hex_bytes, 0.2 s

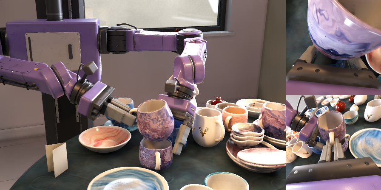R -30 289 726, 89 40 -22, -31 17 -94, 10. L 47 363 729, -35 82 -44, -80 -2 60, 78. Camera 414, 0 30 95, 100 0 0

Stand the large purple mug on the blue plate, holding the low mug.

800800800800800800FFF80080080080080080034D
